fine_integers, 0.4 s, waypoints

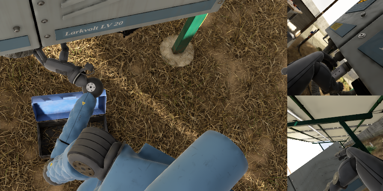R 451 -51 1472, -19 98 -11, 92 22 32, 96, tips 17 -13 122, 29 106 123, 6 107 125, -18 107 121. L 342 581 1044, 73 68 1, 68 -73 0, 52, tips 17 -13 124, 27 -81 125, 6 -82 125, -16 -82 121. Camera -98 202 2145, 36 1 -93, 45 -88 17
45115,-5095,147211,-9218,-16011,-12524,9600,1684,-1268,12194,2906,10595,12350,560,10699,12462,-1797,10678,12109,34207,58073,104415,-17789,-6945,-17903,5185,1699,-1298,12360,2666,-8105,12486,560,-8160,12469,-1568,-8154,12107

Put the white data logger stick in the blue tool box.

45107,-5082,147207,-9217,-16012,-12520,9600,1682,-1267,12195,2905,10593,12351,560,10697,12462,-1797,10676,12109,34192,58073,104394,-17793,-6938,-17905,3751,1702,-2014,12364,2632,-7249,12489,560,-7296,12471,-1536,-7296,12110
